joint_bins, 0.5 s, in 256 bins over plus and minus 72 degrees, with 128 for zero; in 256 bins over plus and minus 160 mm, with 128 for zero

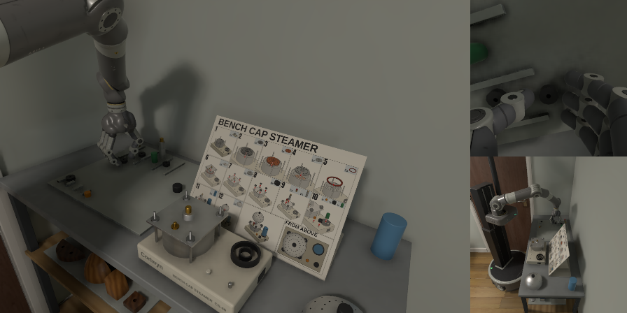R joints -23 67 42 81 -68 60 -124, 474 484 839, 0 0 -100, -99 -14 0, 37, tips 0 -32 176, 30 29 178, 0 29 178, -30 29 178. Torso joints 834. Base. Camera 282 -511 1342, 51 73 -45, 84 -54 7

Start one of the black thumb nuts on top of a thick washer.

128 129 128 128 128 127 128 47 128 132 128 128 124 128 128 124 128 128 124 128 128 128 128 128
